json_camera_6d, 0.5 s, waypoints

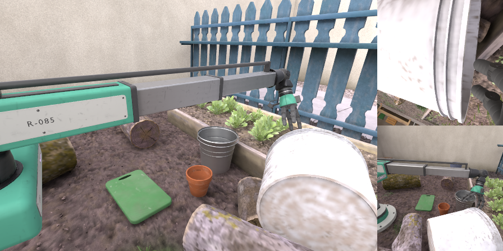R 477 6 932, 15 97 -18, 58 6 81, 126, tips 18 -99 131, 18 49 147, -18 49 146, -18 -103 128. Camera 849, 1 -92 -38
{"arm": {"position": [0.477, 0.006, 0.932], "rotation": [-0.803, 0.222, 0.553, 0.577, 0.059, 0.815], "gripper": 0.126, "thumb": [0.018, -0.099, 0.131], "index": [0.018, 0.049, 0.147], "middle": [-0.018, 0.049, 0.146], "ring": [-0.018, -0.103, 0.128]}}

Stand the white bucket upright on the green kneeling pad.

{"arm": {"position": [0.477, 0.060, 0.956], "rotation": [-0.801, 0.236, 0.550, 0.578, 0.070, 0.813], "gripper": 0.126, "thumb": [0.018, -0.098, 0.131], "index": [0.018, 0.049, 0.147], "middle": [-0.018, 0.050, 0.147], "ring": [-0.018, -0.103, 0.128]}}
